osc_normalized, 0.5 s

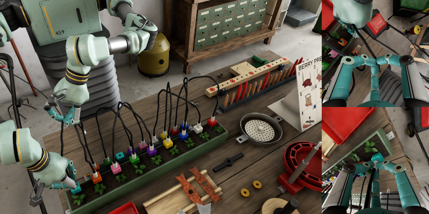R 656 -208 127, 3 27 -96, -91 -40 -14, 7, tips 0 -12 144, 8 5 143, -11 7 144. L 540 -159 273, 0 -47 -89, -32 -84 44, 2, tips 0 12 132, 5 -4 132, -6 -5 131. Base. Camera 1104 -151 802, -62 36 -70, 51 86 0

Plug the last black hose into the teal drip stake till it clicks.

[-0.009, 0.003, -0.057, 0.000, 0.000, 0.000, 0.67, 0.000, 0.000, 0.000, 0.000, 0.000, 0.000, 0.000, 0.000, 0.000, -0.001, 0.000, 0.000, 0.000, 0.000, 0.000, 1.00, 0.000, 0.000, 0.000, 0.000, 0.000, 0.000, 0.000, 0.000, 0.000, 0.000, 0.000, 0.000]
